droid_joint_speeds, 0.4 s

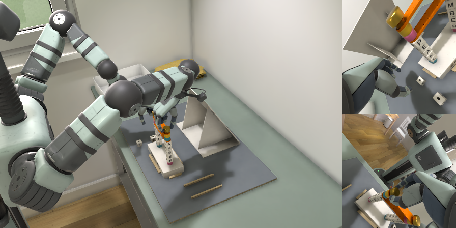R joints 125 -4 28 58 -24 -107 -132, 475 -51 959, -1 0 -100, -100 -7 1, 11, tips 12 22 104, 13 56 105, 5 36 60, -8 34 53. L joints 140 25 36 125 38 14 -10, 483 141 860, 0 1 -100, -99 14 0, 31, tips 13 -10 104, 13 -69 105, 6 -36 62, -8 -34 55. Torso joints 612. Base. Camera 187 -862 1629, 29 76 -58, 91 -40 -7

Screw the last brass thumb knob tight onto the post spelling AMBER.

[0.23, 0.64, 0.31, 0.74, 0.75, 1.11, 1.03, 1.00, 0.000, 0.000, 0.000, 0.000, 0.000, 0.000, 0.000, 0.000, -0.004, 0.000, 0.003, -0.002, 0.00, 0.00, 0.00, 0.00, 0.00, 0.00, 0.00, 0.62, 0.000, 0.000, 0.000, 0.000, 0.000, 0.000, 0.000, 0.000, 0.000, 0.000, 0.000, 0.000, 0.000, 0.000, 0.000, 0.000]
